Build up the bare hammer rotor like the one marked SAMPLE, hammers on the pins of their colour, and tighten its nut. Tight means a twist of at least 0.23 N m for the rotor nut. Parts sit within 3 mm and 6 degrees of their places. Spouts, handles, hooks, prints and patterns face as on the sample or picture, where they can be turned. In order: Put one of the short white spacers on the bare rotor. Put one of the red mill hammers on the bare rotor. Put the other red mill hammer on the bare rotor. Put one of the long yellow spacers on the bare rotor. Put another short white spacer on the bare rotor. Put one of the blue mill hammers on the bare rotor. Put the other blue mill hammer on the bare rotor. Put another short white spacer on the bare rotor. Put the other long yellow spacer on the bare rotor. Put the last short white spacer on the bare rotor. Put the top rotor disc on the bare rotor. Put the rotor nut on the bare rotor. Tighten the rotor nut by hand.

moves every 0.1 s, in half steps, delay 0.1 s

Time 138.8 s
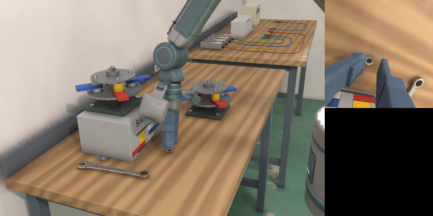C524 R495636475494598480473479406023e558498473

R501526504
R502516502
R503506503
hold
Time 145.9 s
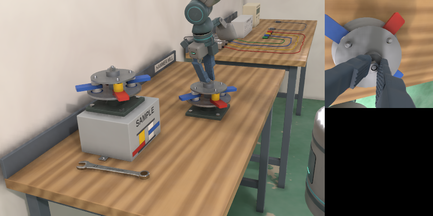C524 R535612552518597519569474568015e580488495

R504502491500582500500
R503502488500604500500
R501502486500616502500
R499502485500622502500
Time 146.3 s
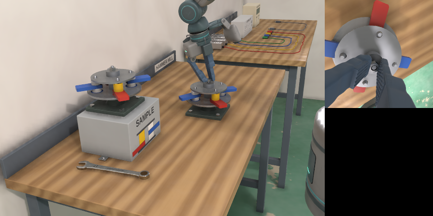C524 R535612551525596507593474524015e577491498

R497502485500624502500
R495502487500624502500
R491502486500624502500
R488502487500626502500
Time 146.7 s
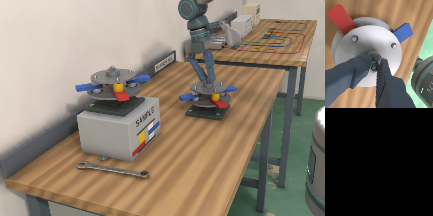C524 R535612549522597486580474445015e578494504

R488502489500626502500
R485502493500624502500
R485502495500624502500
R484502497500624502500
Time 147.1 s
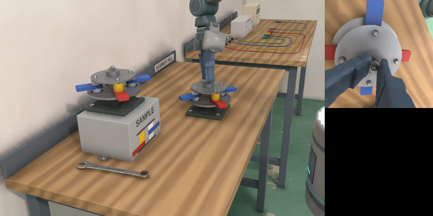C524 R534612548503597475509475404015e583493507

R485502501500624502500
R487502503500624500500
R487502505500626500500
R490502506500626502500
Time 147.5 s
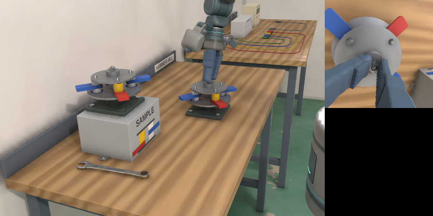C524 R532613548482597482432475431015e589488504

R492502509500622502500
R494504507500612502500
R496504507500602502500
R499504506500596502500
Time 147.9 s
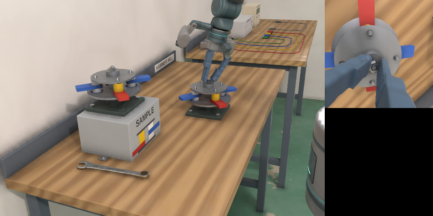C524 R531613550475597501403475504015e592483498

R501504506500590502500
R501504504500584502500
R503504505500582502500
R503504505502582502500
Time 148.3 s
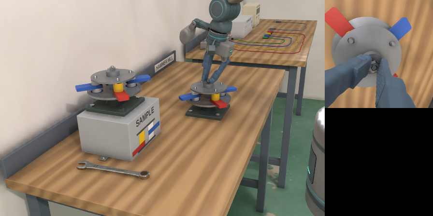C524 R531613552481597516425475561015e591482494

R503504503502578502500
R503504503500562502500
R502504500500542502500
hold
